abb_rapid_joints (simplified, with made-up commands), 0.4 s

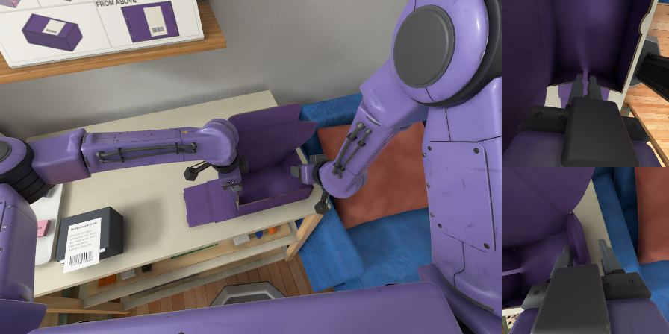R joints 138 -9 0 133 -26 39 13, 469 -203 833, 60 13 -79, 7 -99 -11, 51. L joints 88 26 80 106 -72 -84 19, 434 1 848, 4 -14 -99, -100 -7 -3, 12. Torso joints 717. Base. Head -6 57. Camera 117 -6 1419, 54 -6 -84, -11 -99 0
T_ROB_R: MoveAbsJ [138.3,-9.5,0.4,132.6,-26.0,39.0,13.4], v10, fine, tool0;
T_ROB_R: g_MoveTo 50.9;
T_ROB_L: MoveAbsJ [87.8,26.4,79.6,106.1,-71.8,-84.5,19.1], v10, fine, tool0;
T_ROB_L: g_MoveTo 12.2;
Set_torso [716.5];
Set_base [0.0,0.0,0.0];
Set_head [-6.0,57.1];

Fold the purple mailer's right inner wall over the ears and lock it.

T_ROB_R: MoveAbsJ [133.7,-14.2,0.7,130.1,-16.8,40.6,6.2], v60, fine, tool0;
T_ROB_R: g_MoveTo 50.5;
T_ROB_L: MoveAbsJ [87.3,26.2,79.1,105.5,-72.3,-84.3,18.8], v10, fine, tool0;
T_ROB_L: g_MoveTo 13.8;
Set_base [0.1,0.0,0.0];
Set_head [-6.1,56.9];
